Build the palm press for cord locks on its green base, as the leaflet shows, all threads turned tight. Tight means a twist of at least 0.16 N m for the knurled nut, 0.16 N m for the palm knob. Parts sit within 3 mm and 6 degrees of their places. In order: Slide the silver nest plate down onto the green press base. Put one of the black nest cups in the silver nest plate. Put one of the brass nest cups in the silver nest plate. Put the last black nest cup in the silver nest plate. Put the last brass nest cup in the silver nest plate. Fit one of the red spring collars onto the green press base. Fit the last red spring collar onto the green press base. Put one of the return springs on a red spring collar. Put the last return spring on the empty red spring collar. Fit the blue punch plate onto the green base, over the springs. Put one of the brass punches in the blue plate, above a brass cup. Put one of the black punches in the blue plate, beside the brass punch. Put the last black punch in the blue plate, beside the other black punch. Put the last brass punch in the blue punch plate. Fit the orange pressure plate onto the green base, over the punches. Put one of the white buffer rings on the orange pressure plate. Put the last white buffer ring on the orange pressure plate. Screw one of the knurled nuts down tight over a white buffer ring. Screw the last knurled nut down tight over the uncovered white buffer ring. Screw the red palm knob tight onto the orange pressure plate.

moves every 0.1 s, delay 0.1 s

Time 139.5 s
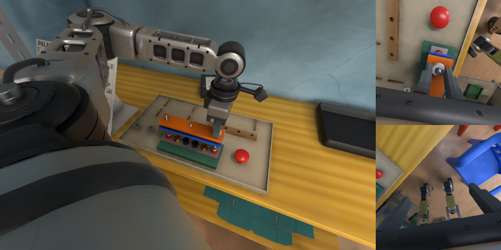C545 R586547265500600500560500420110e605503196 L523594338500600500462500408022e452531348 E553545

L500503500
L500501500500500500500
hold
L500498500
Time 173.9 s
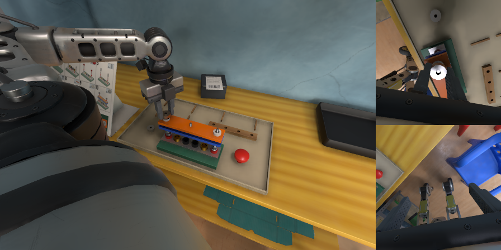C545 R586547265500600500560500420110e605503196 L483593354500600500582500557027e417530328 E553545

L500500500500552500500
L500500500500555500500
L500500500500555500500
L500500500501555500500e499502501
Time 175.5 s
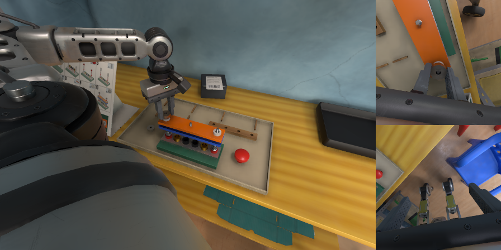C545 R586547265500600500560500420110e605503196 L484592354500600500412500453027e417530328 E553545

L500500501500555500500
L500500501500556499500e498502500
L500500501500556500500
L500500500500551500500
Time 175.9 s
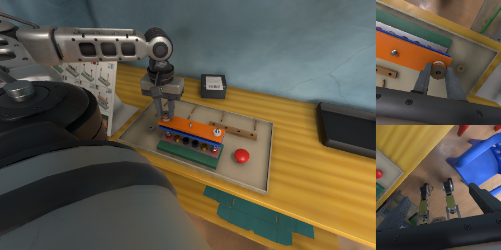C545 R586547265500600500560500420110e605503196 L483592354500600500406500535027e417530328 E553545

L500500500500532499500
hold
hold
hold
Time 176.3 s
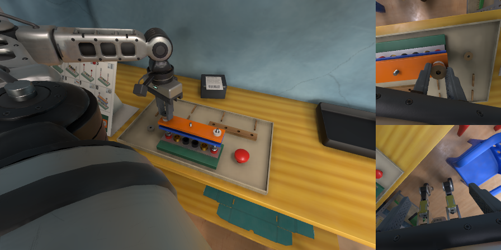C545 R586547265500600500560500420110e605503196 L483592354500600500426500568027e417530328 E553545

L500500500500478500512
L500500500500456500500
L500500500500448499500
L500500500500447500500e499502500
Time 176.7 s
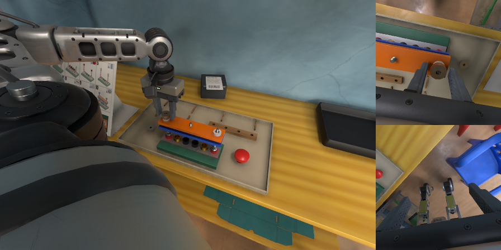C545 R586547265500600500560500420110e605503196 L484592354500600500405500531039e417529328 E553545

L500500500500447500500
L500500500500448500500
L500500500500448500500
L500500500500447500500
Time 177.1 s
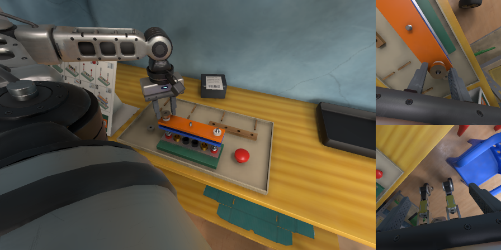C545 R586547265500600500560500420110e605503196 L483592354500600500411500454039e417529328 E553545

Re501500500 L500500500500447500500e500503500
L500500500500448500500
L500500500500448500500
L500500500499447500500
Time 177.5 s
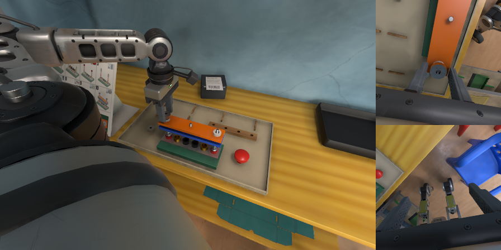C545 R586547265500600500560500420110e605503196 L483593354500600500471500404039e417530328 E553545

L500500500500447499500
L500500500500447500500
L500500500500448500500e500502501
L500500500500448500500
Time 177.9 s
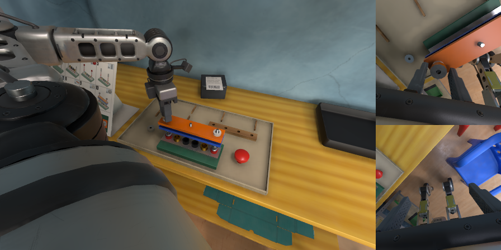C545 R586547265500600500560500420110e605503196 L483593354500600500549500413039e417530328 E553545

L500500500500447500500
L500500500499447500500
L500500500499448500500e500501501
L500500500500448500500
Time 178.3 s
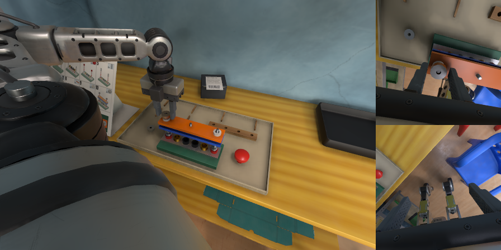C545 R586547265500600500560500420110e605503196 L483593354500600499597500474039e417530328 E553545

L500500500500447500500
L500500500500454500479
L500500500500492500500e499502500
L500500500500532500500
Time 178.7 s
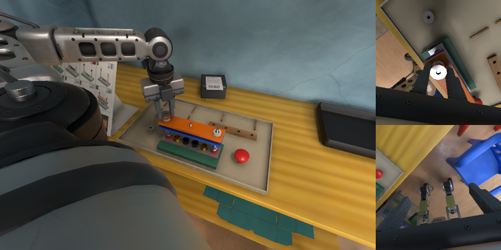C545 R586547265500600500560500420110e605503196 L483592354500600499592500540029e417529328 E553545

L500500500500550500500
L500500500500553500500
L500500500500554500500
Re501500500 L500500500500554500500e499502499
